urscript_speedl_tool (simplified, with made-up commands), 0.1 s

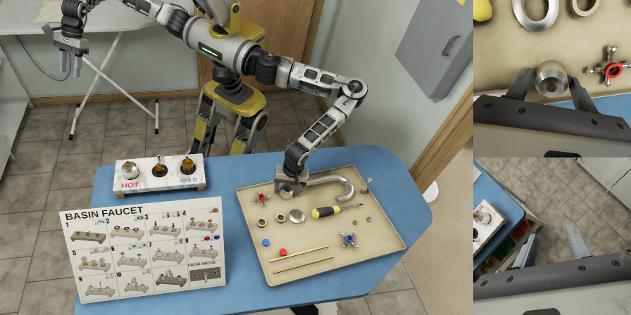R -556 744 1004, -20 88 -43, -90 0 43, 52. L 231 1012 701, 0 100 0, -99 0 13, 65. Base. Camera 1040, 4 76 64, 100 -5 0

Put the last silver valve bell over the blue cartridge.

right: speedl(in_tool([0.000, 0.000, 0.000, 0.00, 0.00, 0.00]), a=5)
right: rq_move(135)
left: speedl(in_tool([0.000, 0.000, 0.000, 0.00, 0.00, 0.00]), a=5)
left: rq_move(153)
set_base([0.000, 0.000, 0.00])
